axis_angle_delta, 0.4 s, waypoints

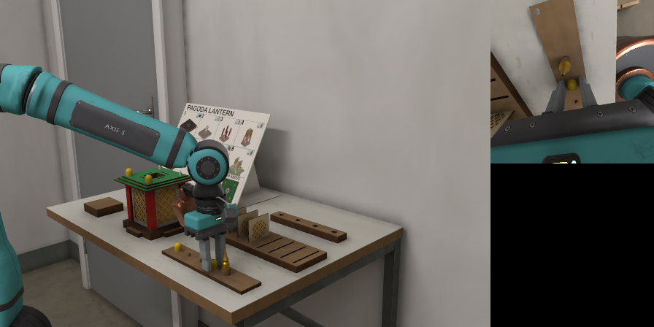R 462 -212 22, 0 0 -100, -97 -22 0, 27. Camera 22 -1142 502, 48 84 -25, 87 -50 -2

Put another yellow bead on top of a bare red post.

rotation: -0.01 0.41 0.91 0.2; gripper: 0.0
